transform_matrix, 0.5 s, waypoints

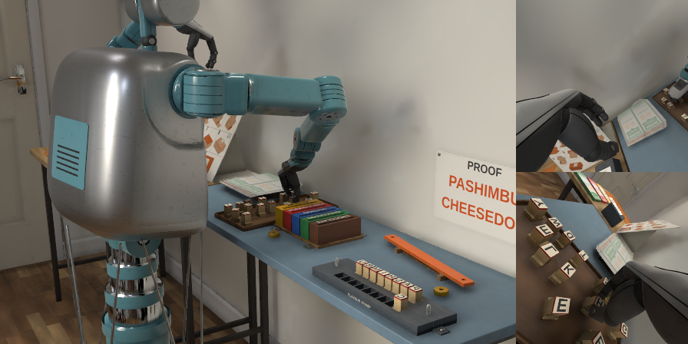R 540 -8 39, 17 -3 -98, 15 99 0, 5, tips 15 32 124, 16 59 125, 6 44 71. L 412 250 429, 0 0 -100, -100 0 0, 39, tips 15 -19 124, 24 -74 125, 6 -74 125. Base. Camera -729 -1403 589, 61 75 -24, 77 -64 -3
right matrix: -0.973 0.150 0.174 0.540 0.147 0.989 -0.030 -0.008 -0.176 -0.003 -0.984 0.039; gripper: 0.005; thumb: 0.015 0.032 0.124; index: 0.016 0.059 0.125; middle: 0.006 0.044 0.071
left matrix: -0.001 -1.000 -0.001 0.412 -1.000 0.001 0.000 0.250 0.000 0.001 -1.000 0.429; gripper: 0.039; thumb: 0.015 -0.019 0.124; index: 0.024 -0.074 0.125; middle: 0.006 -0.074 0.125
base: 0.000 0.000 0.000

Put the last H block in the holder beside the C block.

right matrix: -0.971 0.159 0.177 0.533 0.156 0.987 -0.031 -0.016 -0.180 -0.002 -0.984 0.099; gripper: 0.000; thumb: 0.017 0.050 0.119; index: 0.019 0.042 0.119; middle: 0.006 0.044 0.066
left matrix: 0.000 -1.000 0.001 0.412 -1.000 0.000 -0.001 0.251 0.001 -0.001 -1.000 0.429; thumb: 0.015 -0.020 0.124; index: 0.024 -0.073 0.126
